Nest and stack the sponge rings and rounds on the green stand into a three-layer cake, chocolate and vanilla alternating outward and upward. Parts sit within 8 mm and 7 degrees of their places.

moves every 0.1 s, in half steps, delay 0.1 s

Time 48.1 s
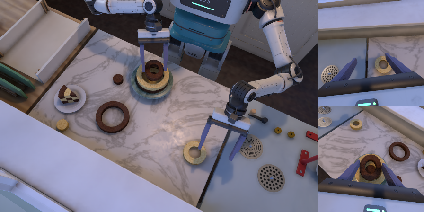C565 R505730401504581442400500493084e440702473 L563729308479580444406500535111e638702379

R498508501
R500502500
hold
hold
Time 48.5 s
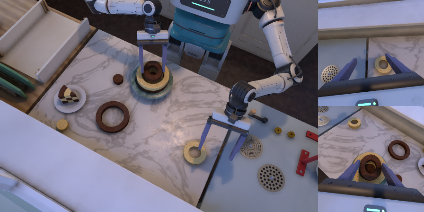C565 R504732401503581442400500495084e439703474 L563729308479580444406500535111e638702379

hold
R499506498
R499514498
R499516498
R502516499
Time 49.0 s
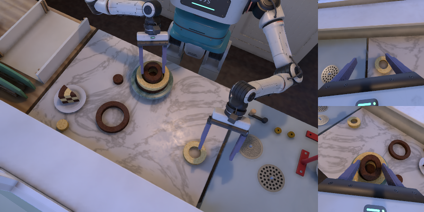C565 R504734401503582442400500495084e440703474 L563729308479580444406500535111e638702379

R500514500
R500514500500500500521
hold
R500502500
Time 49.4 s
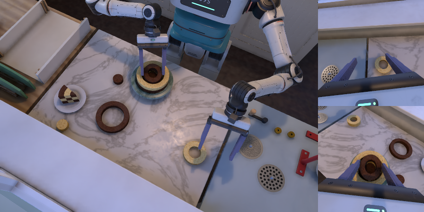C565 R504737401503582442400500495084e440705475 L563729308479580444406500535111e638702379

R500500500
hold
hold
hold
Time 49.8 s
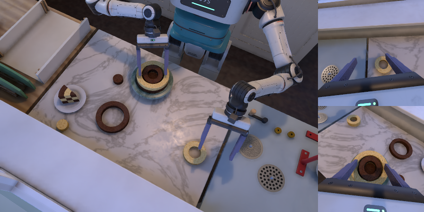C565 R504738401503581442400500495105e440705476 L563729308479580444406500535111e638702379

hold
R497486499
R489472493500502500460
R465470478500504500460
R441478463500508500460
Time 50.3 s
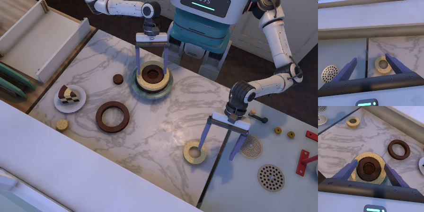C565 R502734399503581442400500495103e439704475 L563729308479580444406500535111e638702379

R423494452498510501467
R414506444498512501500
R409514442498514501500
R407516442498514501500e497496509
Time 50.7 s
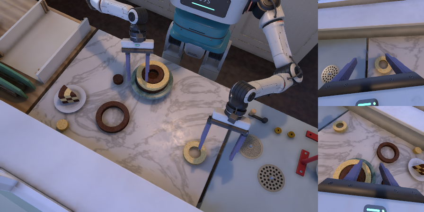C565 R485733388498581442400500504065e438702479 L563729308479580444406500535111e638702379

R408516444498516501500e499498503
R408516446498516501500e501500496
R408516446498516501500
R406516445496516501500
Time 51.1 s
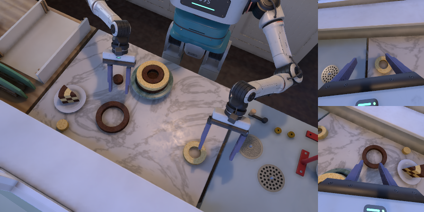C565 R464737376491581442401500515060e437701480 L563729308479580444406500535111e638703379

R406518447497516503500
R405520449499518503500
R408518450498518501500
R406518451498516501500
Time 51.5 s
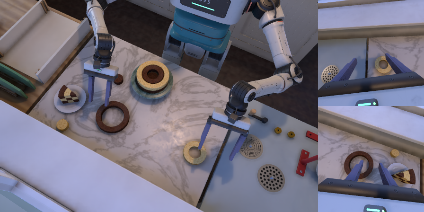C565 R443741364483581443404500528060e439702475 L563728308479580444406500535111e638703379

R402518452496516501500
R403520454496516501500
R405520456499514503500
R407520455499512503500
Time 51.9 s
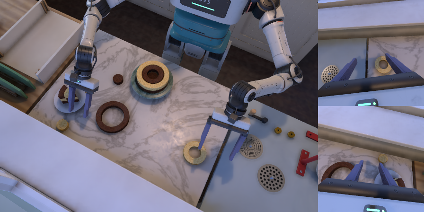C565 R421745353477580444408501539060e442702467 L563728308479580444406500535111e638703379

R415522459499512503500
R430524466499510503500
R457526478
R479526488498502501500
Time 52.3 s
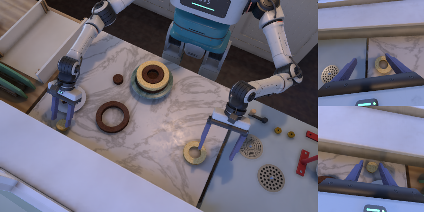C565 R404751346473580446411500546060e450699453 L563729308479580444406500535111e638703379

R492516494498502501500 L500500500
hold
R502502499
hold
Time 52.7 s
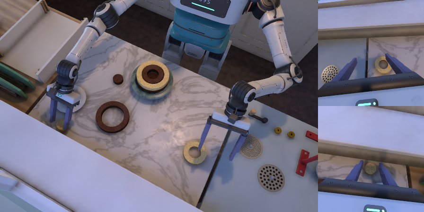C565 R402753345472579446411500546060e453699449 L563729308479580444406500535111e638703379

hold
hold
R501510502500500500495
R499522504
R499524504
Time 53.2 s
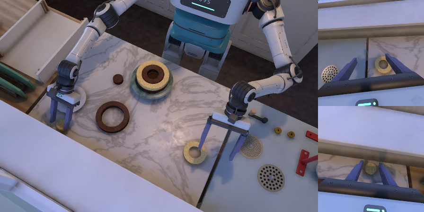C565 R403754345472579446411500546060e453700450 L563729308479580444406500535111e638703379

R501520502
R500514500
hold
hold
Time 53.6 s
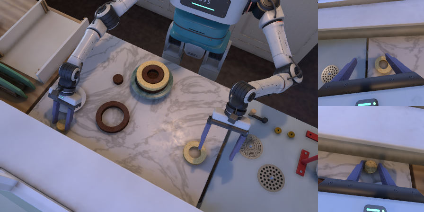C565 R402759345472579446411500547055e454702450 L563729308479580444406500535111e638703379

hold
R502500499500500500489
hold
hold
hold
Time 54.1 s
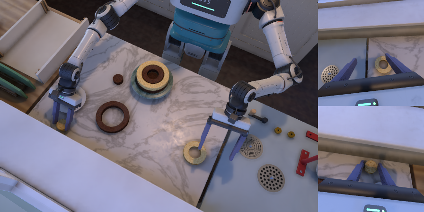C565 R403759345472579446411500547047e454702450 L563729308479580444406500535111e638703379

R500500500500500500490
hold
R500500500500500500505
hold
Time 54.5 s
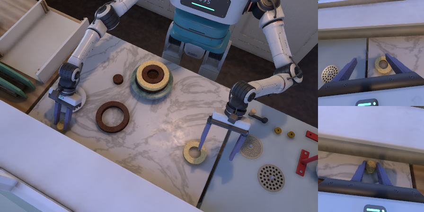C565 R403759345472579446411500547039e454702450 L563729308479580444406500535111e638703379

hold
hold
hold
hold
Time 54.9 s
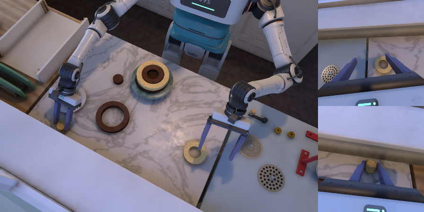C565 R403759345472579446411500547046e454702450 L563729308479580444406500535111e638703379

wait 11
R500500500500500500497
hold
hold
hold
hold
hold
hold
hold
hold
hold
hold
R500490500
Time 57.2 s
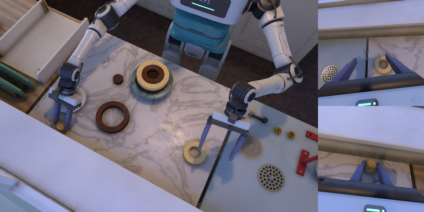C565 R403759345472579446411500547044e454702450 L563729308479580444406500535111e638703379

R503476501
R510460505
R520448510
R545444521
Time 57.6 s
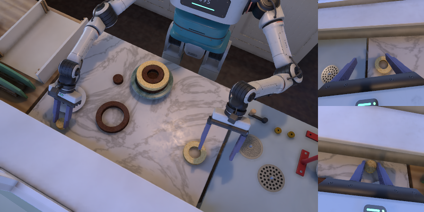C565 R404752346472579446411500547044e451700452 L563729308479580444406500535111e638703379

R569448530500498500500
R584460537
R591470539
R594480541
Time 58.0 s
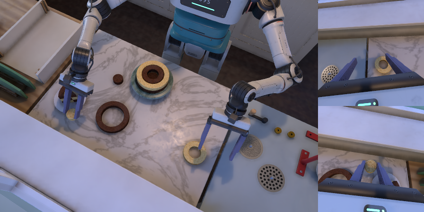C565 R420742353471579445411500546044e444700463 L563729308479580444406500535111e638703379

R594486543501498497500
R595486544
R595486544502498499500
R594488547
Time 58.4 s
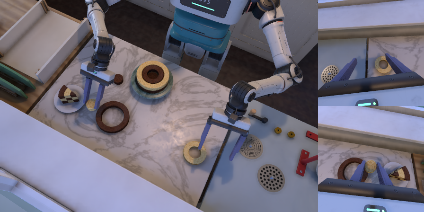C565 R438738362472579445411500545044e441702470 L563729308479580444406500535111e638703379

R592488550502498499500
R590488550
R590488550501498497500
R591488552
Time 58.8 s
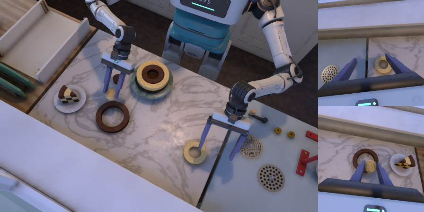C565 R461735374472579445410500544044e440702472 L563729308479580444406500535111e638703379

R591488552500498500500
R590488555
R590488555502498499500e513490464
R590488555e511464456
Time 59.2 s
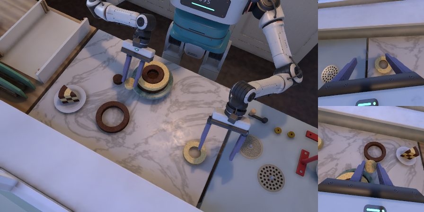C565 R480732387473578444410500543044e442704469 L563729308479580444406500535111e638703379

R589488553501498497500e511448452
R580492549e517448450
R566500541e523454450
R547510527e521464461
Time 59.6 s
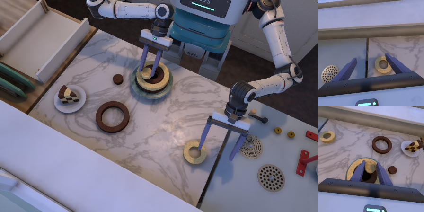C565 R498730398474578444409500542044e445695459 L563729308479580444406500535111e638703379

R528514516e508474480
R511512507e503480495
R503506501e498484501
Re500490500
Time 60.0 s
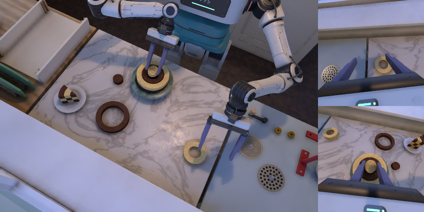C565 R503732401474579444409500542044e447688454 L563728308479580444406500535111e638702379

hold
hold
hold
hold
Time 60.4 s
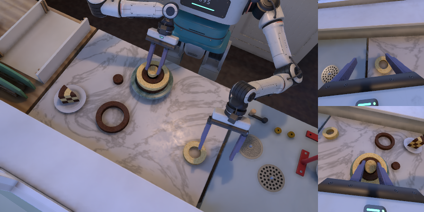C565 R503732401474579444409500542044e447687454 L563728308479580444406500535111e638703379

R501506502
R501512502e497492503
R501516502e497486503
R500516500e500488500
R500516500
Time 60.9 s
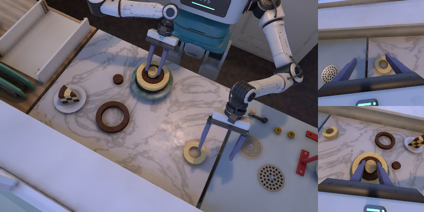C565 R503734402474579444409500542044e447686454 L563728308479580444406500535111e638702380

R500512500500500500511
R500506500
hold
hold
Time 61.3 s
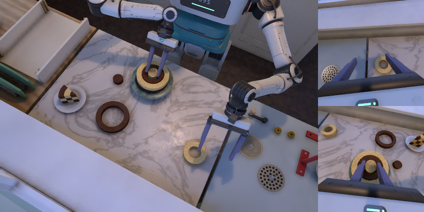C565 R503737402474579444409500542044e447686454 L563728308479580444406500535111e638703379

hold
hold
hold
hold
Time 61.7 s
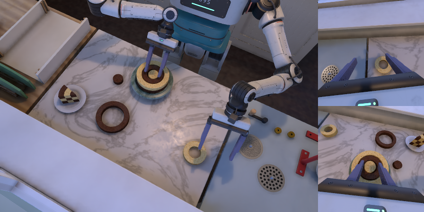C565 R503737402474579444409500542055e447686454 L563729308479580444406500535111e638703379

R497488499
R490474495500498500484
R470474480
R448484464
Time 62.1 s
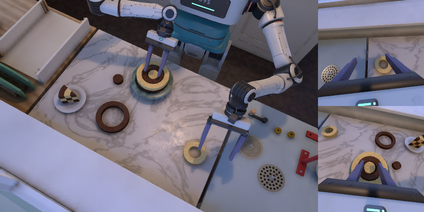C565 R502734401475579444409500542055e446684455 L563729308479580444406500535111e638703379

R430502454502498499500
R419516447502496499500
R417524445500496500500
R417526445500496500500
